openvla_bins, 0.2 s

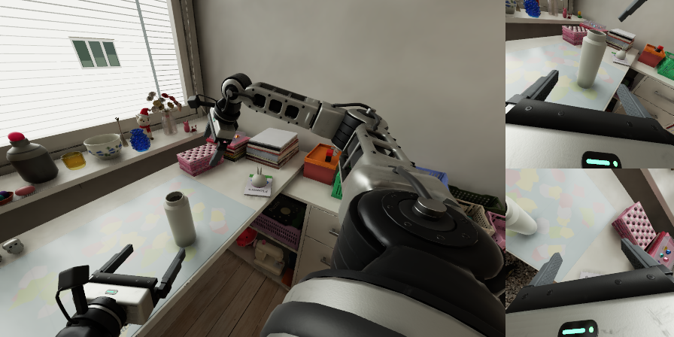R -133 -66 589, -46 60 65, -29 -80 53, 110. L -212 183 404, 9 -32 94, 100 5 -8, 110. Camera 474, 0 -86 -51

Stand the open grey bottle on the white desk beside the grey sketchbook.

111 147 98 111 149 180 254 128 128 128 128 128 128 254
